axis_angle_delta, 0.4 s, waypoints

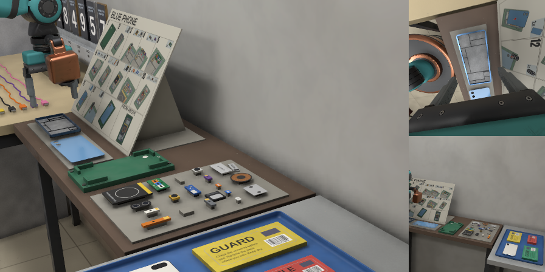R 522 -55 91, 0 -1 -100, 97 -23 0, 93. Camera -235 -1386 504, 64 68 -34, 71 -70 -6

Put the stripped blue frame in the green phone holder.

position: 0.4 1.5 -2.9; rotation: 0.14 -0.06 -0.99 2.7
